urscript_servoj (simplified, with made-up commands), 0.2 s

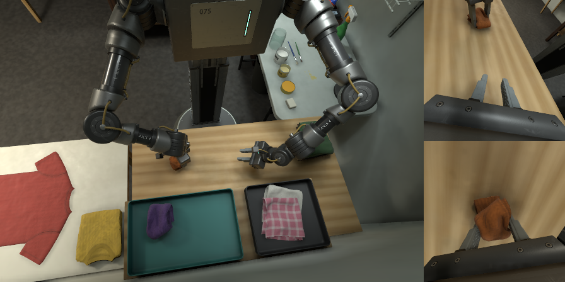R joints 70 28 -115 104 -61 -26 48, 399 -209 821, 0 -2 -100, -91 -42 0, 54. L joints 77 23 -123 86 -25 26 -141, 440 67 883, -33 -61 -72, -88 47 0, 30. Torso joints 864. Base. Camera 734 -165 1831, -37 11 -92, 16 99 5
right: servoj([1.2191, 0.4872, -2.0031, 1.8117, -1.0641, -0.4465, 0.8462])
right: rq_move(129)
left: servoj([1.3369, 0.4101, -2.1414, 1.4961, -0.4420, 0.4614, -2.4672])
left: rq_move(184)
set_torso([0.864])
set_base([0.000, 0.000, 0.0000])

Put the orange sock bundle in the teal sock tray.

right: servoj([1.2178, 0.4817, -2.0052, 1.8084, -1.0680, -0.4510, 0.8517])
set_base([0.000, 0.000, -0.0005])
